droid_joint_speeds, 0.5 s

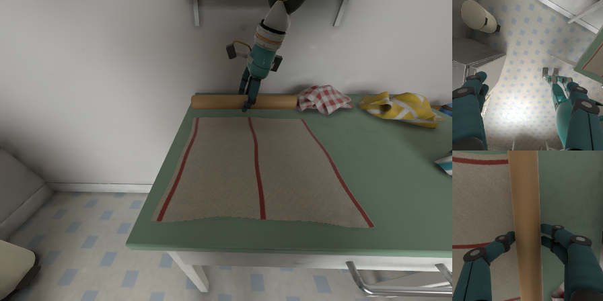R joints 76 57 -77 85 81 -60 66, 573 -217 868, 26 14 -95, 91 -35 20, 36, tips 0 -26 145, 12 27 146, -12 27 146. L joints -15 142 21 76 -41 92 -87, 401 441 1219, 0 0 -100, 1 -100 0, 126, tips 0 75 145, 12 -74 147, -12 -74 147. Torso joints 487. Base. Head -19 41. Camera 188 -27 1052, 71 -24 -66, -32 -95 0

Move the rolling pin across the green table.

[-0.04, 0.23, -0.08, 0.69, -0.26, 0.01, 0.54, 0.83, 0.000, 0.000, 0.000, 0.000, 0.000, 0.000, 0.000, 0.000, 0.000, 0.01, 0.00, 0.00, 0.00, 0.00, 0.00, 0.00, 0.00, 0.000, 0.000, 0.000, 0.000, 0.000, 0.000, 0.000, 0.000, 0.000, -0.001, 0.000, 0.000, 0.000, 0.00, 0.00]
